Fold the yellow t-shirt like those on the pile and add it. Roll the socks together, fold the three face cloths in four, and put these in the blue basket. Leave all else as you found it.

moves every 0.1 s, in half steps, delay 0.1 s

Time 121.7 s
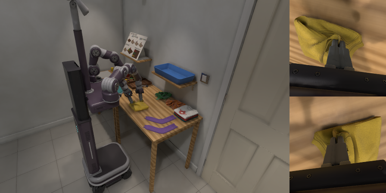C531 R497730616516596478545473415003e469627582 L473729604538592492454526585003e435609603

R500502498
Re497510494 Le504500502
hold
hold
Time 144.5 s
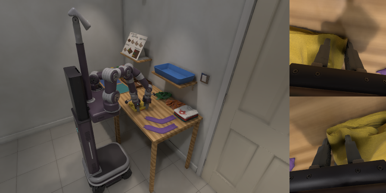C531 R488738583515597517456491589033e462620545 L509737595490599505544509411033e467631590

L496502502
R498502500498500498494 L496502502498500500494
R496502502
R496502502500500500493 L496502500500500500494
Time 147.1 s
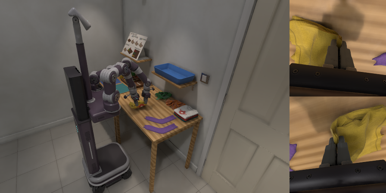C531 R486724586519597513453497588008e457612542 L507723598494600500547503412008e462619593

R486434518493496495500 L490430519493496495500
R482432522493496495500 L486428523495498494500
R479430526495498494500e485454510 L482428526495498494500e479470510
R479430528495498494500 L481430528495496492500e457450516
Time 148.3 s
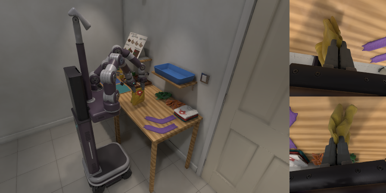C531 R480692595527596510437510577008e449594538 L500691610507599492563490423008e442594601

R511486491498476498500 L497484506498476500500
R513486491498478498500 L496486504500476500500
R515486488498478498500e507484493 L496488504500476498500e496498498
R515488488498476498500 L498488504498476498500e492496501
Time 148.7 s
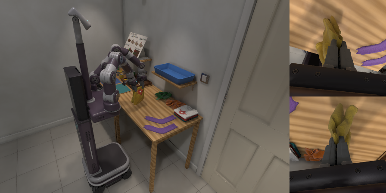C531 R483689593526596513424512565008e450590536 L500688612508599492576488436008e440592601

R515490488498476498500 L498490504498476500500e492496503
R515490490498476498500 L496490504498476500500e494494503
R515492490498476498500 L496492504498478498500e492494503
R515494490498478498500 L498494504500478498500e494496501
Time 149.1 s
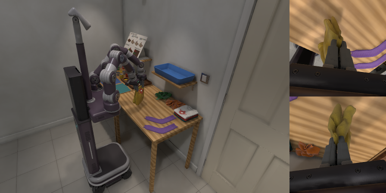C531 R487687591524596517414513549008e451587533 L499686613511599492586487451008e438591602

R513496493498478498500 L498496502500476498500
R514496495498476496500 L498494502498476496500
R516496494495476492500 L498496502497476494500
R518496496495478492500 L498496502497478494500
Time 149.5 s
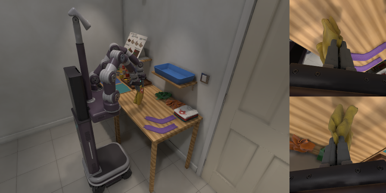C531 R491687590523596519407515533007e453587532 L499685614514599493593484467008e437590602

R518496496497478492500 L498496502497478494500
R518496498497478492500 L498496502497478492500
R520496498497478492500 L498496502497478492500
R520496500497478492500 L498496502497478494500
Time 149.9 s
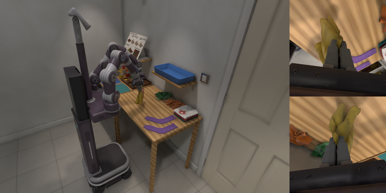C531 R495686590524595521404521517007e454586532 L499685614521598493596479483008e435588602

R522496500497478492500 L498498502495476494500
R522496502497478492500 L498496502497476492500
R520496502497480492500 L498496502497480492500
R510498501497488494500 L498496500498488496500
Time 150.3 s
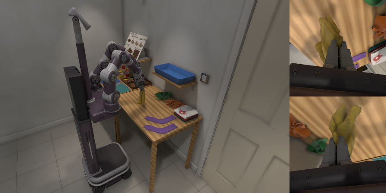C531 R500686590525594523403526500007e456587532 L499685615527596495596473500008e433587601

R502498500 L498498500
hold
hold
hold
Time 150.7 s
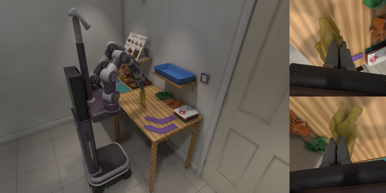C531 R501686590526594523404528497007e457587533 L499685615528596495596473504008e432586601

hold
R498498498 L498498498
R498498496 L500496496
hold
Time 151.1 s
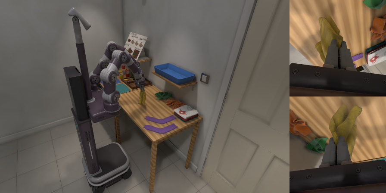C531 R501686590526594523404528497007e456587533 L499685615527596495596473504008e432586601

hold
L498498500
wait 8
Le500498500
Le500500500
Le500500500
Le500500500
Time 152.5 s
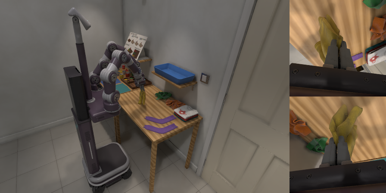C531 R501686590526594523404528497007e456587533 L500684615527596495596473504008e432586601

L498498498e500500500
Le500500500
R500498500500496500500 L498498498500496498500e500500500
R508498501500488496500 L498498500500488496500e498498500
R516498502497482494500 L498498502497482494500e496496498
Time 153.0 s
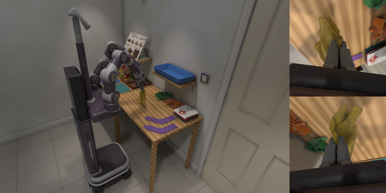C531 R501686590526594523404528494007e457587533 L499684615528596496596472506008e432586601

R520496502497478492500 L500496502497478492500e494496499
R519496504497478492500 L500498502497476492500e494496497
R517498504497478492500 L498498502497478492500e494496497
R517498504497478490500 L498496502497480492500e494496497
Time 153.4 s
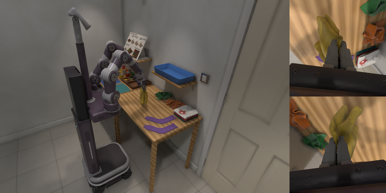C531 R506686591527593526408532479007e459587533 L500684616534594499592467522008e431585601

R517498504501480488500 L500496502499482488500e491494495
R517496506507482485500 L500496502503484486500e489494495
R517496506509484485500 L500496502502486484500e489494495
R515496507509484485500 L500496502502486482500e491496495
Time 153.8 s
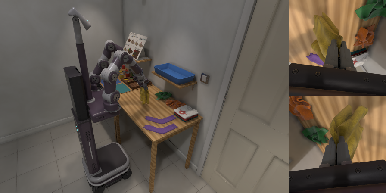C531 R510685593531590532415541466007e460587533 L500684616542591503585459533008e429584600

R515496507509482485500 L500498502504486483500e493496495
R515496507509482485500 L500498502504486483500
R515498507506484483500 L500496502502486482500
R513498507506486483500 L500498502502488482500
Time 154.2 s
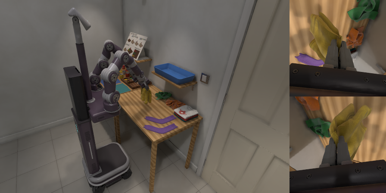C531 R513685595535584542425552459007e461588533 L501684617552584510575448541007e427583598

R509496507510488483500 L498498504506494479500
R511492507512492481500e504500502 L500496504512500479500e500500496
R512494503510494479500e511488513 L504498504514504477500e520488504
R514498503510496477500e523478530 L510494503512506475500e473530495
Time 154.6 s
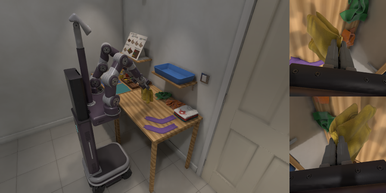C531 R515684597542575550436564457007e459591531 L501683618561577520567437539007e421588596

R510500503510498477500e514494521 L508500497512508477500e539490508
R508502503510498479500e509508513 L511502507514504482500e554494513
R506496501512496479500e509510513 L509496507514502482500e547498509
R506500501510496479500 L507498507514502482500e440564486
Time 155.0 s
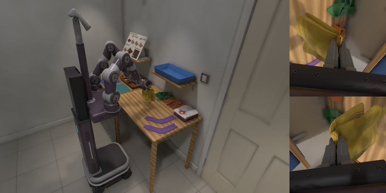C531 R518684598552564557449577461007e462590535 L504683619574563523557423530007e429585597

R506498503510496479500 L507500509516504482500e430570483
R507496505510496479500 L507498509520504476500e535526511
R507496505512498477500 L507498511525506467500e446580487
R509498505512498479500 L507496507520504474500e439572488
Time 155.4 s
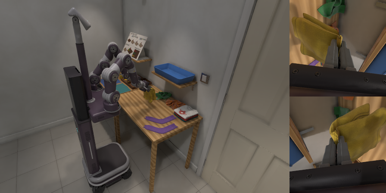C531 R520684599559550563463586465007e464593537 L506683620581552527548415521007e435587598

R508496503514498480500 L509496509518502474500e445572489
R508496503516500480500 L507496509521502464500e461578492
R506496503516502482500 L503496508522502456500e570562519
R506496503516502482500 L503496510525502445500e490598499
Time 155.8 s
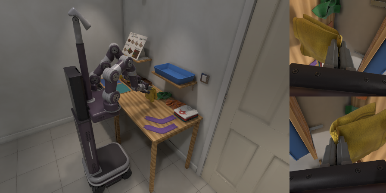C531 R522683600565534568476594475007e467598541 L509681621584546529543411517007e437589599

R509498505516502482500 L505494508514500462500e465580493
R508496503518502482500 L509496507511498467500e461572490
R508496503518502482500 L505496508514498462500e558572514
R506496503518502482500 L505494508518498454500e478598496
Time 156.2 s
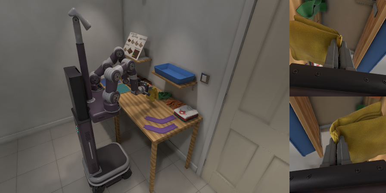C531 R524683602569517570488598487007e470606545 L511681623591526532524403509007e446597601

R509498505518502482500 L505498508511498467500e548568513
R506496503517502484500 L503496506509498471500e539558510
R504498502513502489500 L500498504508498479500e440550486
R502498500509502491500 L500498502505498487500e515528505
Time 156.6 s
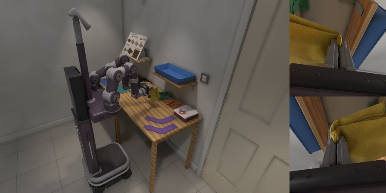C531 R526683603571501571500600499007e473615549 L512681624594501535501400501007e457612604

Le424526481
Le418516482
Le414510480
Le414510480
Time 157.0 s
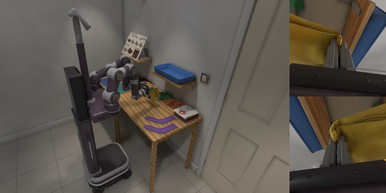C531 R526682603571497570503600502007e474618550 L513681624594497535497400500007e459615604

Le414508480
Le414508480
Le414508480
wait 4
B500497500
B500489500
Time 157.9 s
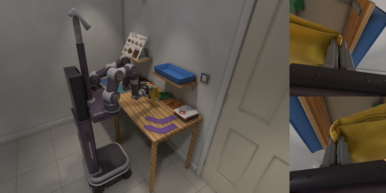C531 R526682603571497570503600502007e474618550 L513681624594497535497400500007e459615604

B501479500
B502469500
L503500492502500500500 B502459500
B502451501
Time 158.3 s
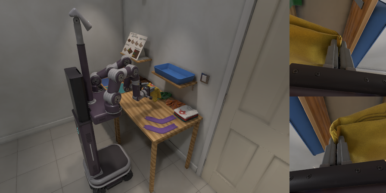C531 R530682597571497570503600502007e479618543 L517681618594497535497400500007e463615597

B503444501
B503439500
B503435500
B503434501
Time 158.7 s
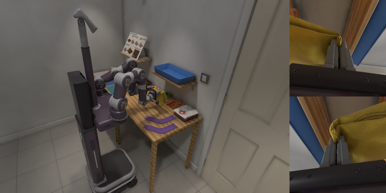C531 R544682577571497570503600502007e493618524 L531681598594497535497400499007e477615577

R500498498 B503434501
B503436500
B503438500
B503444501
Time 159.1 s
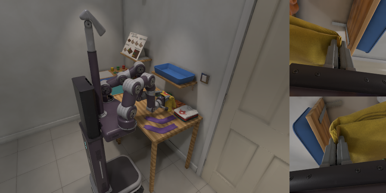C531 R561682554571497570503600502007e509618500 L548681575594497535497400499007e494615554

B502451501
L494498505 B502459500
B501468500
B501478500
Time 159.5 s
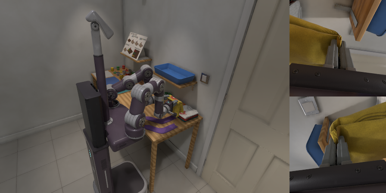C531 R574683535571497570502600502007e522618483 L560681557593497535497400499007e506615536

B501489500
hold
hold
hold
